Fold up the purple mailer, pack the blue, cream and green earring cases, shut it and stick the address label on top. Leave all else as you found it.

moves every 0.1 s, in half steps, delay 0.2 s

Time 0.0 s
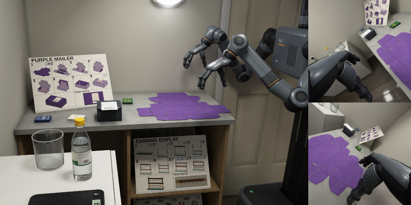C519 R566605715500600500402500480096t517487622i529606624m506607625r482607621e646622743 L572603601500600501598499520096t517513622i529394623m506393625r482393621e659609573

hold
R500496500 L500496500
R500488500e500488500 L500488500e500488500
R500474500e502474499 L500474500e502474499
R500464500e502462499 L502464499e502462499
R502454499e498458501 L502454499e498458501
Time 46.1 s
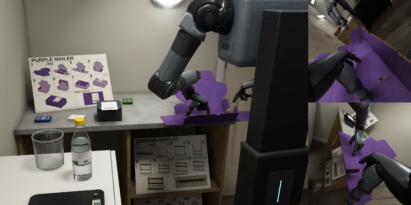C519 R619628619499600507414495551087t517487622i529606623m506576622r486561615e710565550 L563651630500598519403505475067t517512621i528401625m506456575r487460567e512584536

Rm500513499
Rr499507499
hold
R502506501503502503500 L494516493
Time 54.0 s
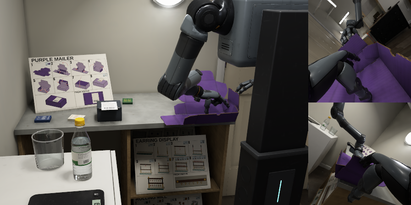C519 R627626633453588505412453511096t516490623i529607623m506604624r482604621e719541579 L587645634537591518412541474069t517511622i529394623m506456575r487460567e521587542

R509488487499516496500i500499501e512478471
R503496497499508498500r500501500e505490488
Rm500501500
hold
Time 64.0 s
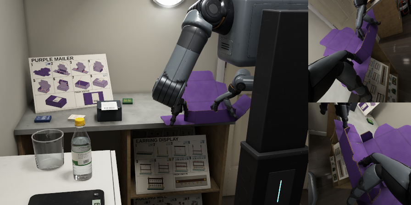C519 R593648623513599491423516562096t517483619i529602625m506607624r482607621e683585570 L537646606500600508443506418070t517513622i529396624m506456575r487460567e517581499

L577500512477498515500i500498499e551532543
L572496491481498514500
L547496488488500508500i500498499
Rm500498501 L515500495497500503500i500499500
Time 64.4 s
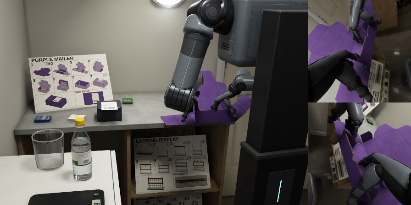C519 R593648623513599492423515562096t517483619i529602625m506607625r482607621e683585569 L553646609489599492444487418070t517513622i529395623m506456575r487460567e528588508

Li500502501
Li500505502
Li499506502
Li499506502
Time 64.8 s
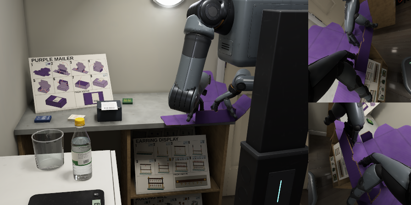C519 R593648623513599492423515562096t517483619i529602625m506607625r482607621e683585569 L555646608487599491445485418070t517513622i529395624m506456575r487460567e529588508

Li500505501
Rt499501500 Li500504501
hold
L498502501i500502500
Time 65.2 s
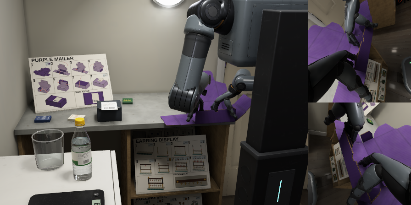C519 R593648623513599492423516562096t517482619i529603625m506607624r482607621e683585570 L555646608487599490445485418067t517512622i528402625m506456575r487460567e529588508

hold
hold
L495494504i500503501
L489486505503500497500i500504502
L470470511510502493500
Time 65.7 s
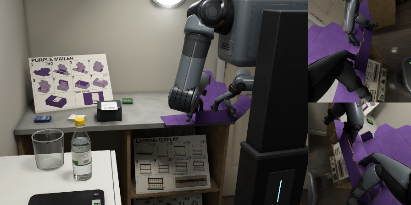C519 R593648623513599492423516562096t516483618i529603625m506607624r482607621e683585569 L554646608487599490445485418066t517512622i528404625m506456575r487460567e529588508

Rm500497502 L453456512516502489500i500501500
L460442491517502487500i500498499
L475440466516502489500i501491498
L490452461512500492500i501487497
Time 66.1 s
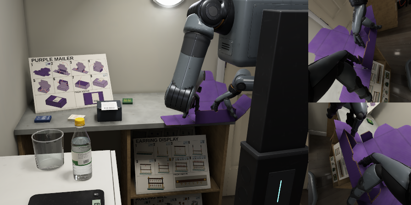C519 R593648623513599492423515562096t516483618i529603625m506607624r482607621e683585569 L548638609493600499444496418064t517512622i528408627m506456575r487460567e523585503

L499468469508500493500i501488497
L502484485
hold
hold
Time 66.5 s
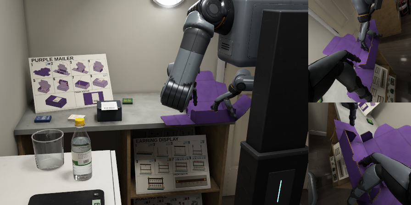C519 R593648623513599492423515562096t516483619i529603625m506607625r482607621e683585570 L546628602499600508443506418070t517512622i529396624m506456575r487460567e522579492

hold
hold
L499502502
hold
Rt501500500
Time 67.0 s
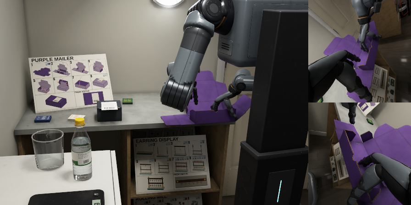C519 R593648623513599492423516562096t517483618i529603624m506607625r482607621e683585570 L546628602499600508443506418070t517512622i529396624m506456575r487460567e522579492

hold
Lt500501500i500497499
Lt500506498i501491496m500497509r500500504
Lt500514493i502485492m500476532r500492526
Lt500520488i502481488m500438539r497457547
Rt499501501 Lt500519486i502483487m500424524r493420536
Lt500512490i502487488m500433501r493418511
Li501492492r495446491
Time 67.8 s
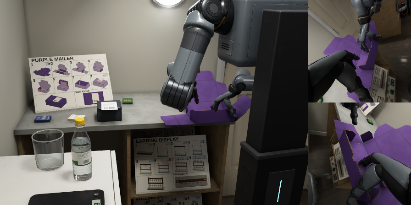C519 R593648623513599491423516562096t517483618i529603624m506607625r482607621e683585570 L546628602499600507443506418096t517528614i531381617m506421614r486441605e522579492

hold
Lr499494496
L501500504499498496500t500499501i500502501m500500501r500500501
L502496506497496490500t500496503i500504502m500502501r500501501
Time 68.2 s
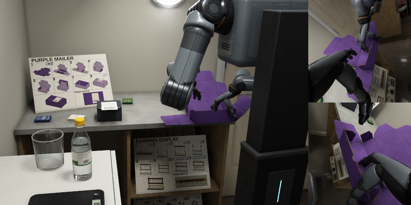C519 R593648623513599492423516562096t516483619i529604624m506607625r482607621e683585570 L546628602499600508443506418096t517537606i532371607m506370608r480371605e522579492

L503492510497496482500i499505504m500504504r500504504
L504488513496494474500t500496503m500505504r500505504
L505488517495492468500t500496504i500502503m500504504r501505504e503508511
L504488522496490466500t500496505i500503503m500505504r501505504e507510515
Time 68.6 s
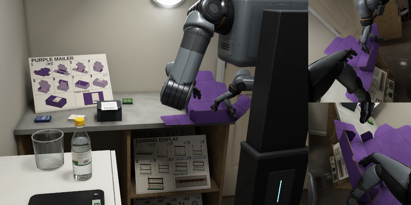C519 R593648623513599492423516562096t516483619i529604624m506607625r482607621e683585570 L547627603509599506446510416096t517533609i531374609m506372610r480373607e521580494

L505490524496488466500t500496505i499504504m500505504r501505504
L504492526494488466500t500495503i499506504m500505504r500505504
L502494529494490466500t500496502i499506504m500505504r501505504
L500494529494490466500t500497501i499506504m500505504r501505503
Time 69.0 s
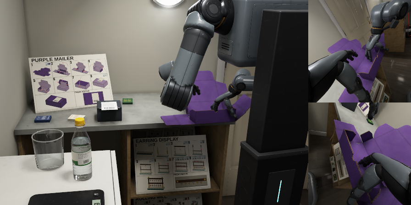C519 R593648623513599492423516562096t516483619i529604624m506607625r482607621e683585570 L549624607533594504457519412096t517528615i531378613m506378615r481379612e522582497

L499496530494488466500t500498501m500505504r501505503
L499500532494488466500i500504503m500505503
L499502532494488466500t500499500i500503502r500502502
L497504530495488468500t500498500
